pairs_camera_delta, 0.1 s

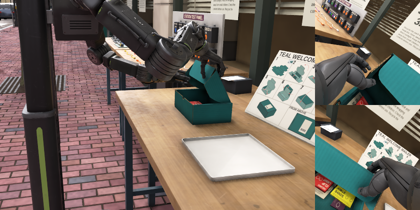R 210 -118 1281, 3 89 46, 97 -13 20, 41, tips 12 10 105, 17 64 105, 3 65 105, -11 65 102, -23 66 92. L 141 -124 1462, 93 30 -23, -31 27 -91, 27, tips 13 -19 105, 18 -58 105, 3 -59 105, -11 -57 102, -23 -58 92. Base. Camera 1236, 1 -96 -29

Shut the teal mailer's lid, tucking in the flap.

R: position x=+1 y=+1 z=+0 rotation rx=+0.1 ry=+0.1 rz=-0.2 grip=-17 thumb thumb_x=+1 thumb_y=+9 thumb_z=-1 index index_x=+0 index_y=-5 index_z=-1 middle middle_x=+0 middle_y=-2 middle_z=+0 ring ring_x=+0 ring_y=-4 ring_z=+0 little little_x=+0 little_y=-6 little_z=+0 | L: position x=+0 y=+0 z=+0 grip=+3 thumb thumb_x=+0 thumb_y=+1 thumb_z=-1 index index_x=+0 index_y=-2 index_z=+0 middle middle_x=+0 middle_y=-1 middle_z=+0 ring ring_x=+0 ring_y=-3 ring_z=+0 little little_x=+0 little_y=-4 little_z=+0 | base forward=+0 left=+0 turn_left=+0.0
